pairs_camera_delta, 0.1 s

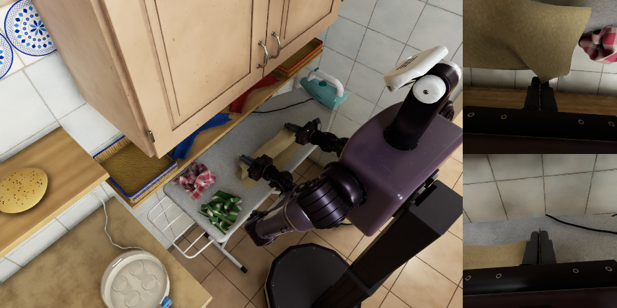R 268 -130 1509, -71 -39 58, 68 -60 42, 3. L 53 19 1403, -71 -40 58, -68 60 -42, 2. Base. Camera 2140, -2 -58 -81

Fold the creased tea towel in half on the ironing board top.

R: position x=-10 y=-13 z=-3 rotation rx=-0.5 ry=+0.7 rz=-0.5 grip=+2 | L: position x=-10 y=-12 z=-3 rotation rx=-0.5 ry=+0.7 rz=-0.5 grip=-2
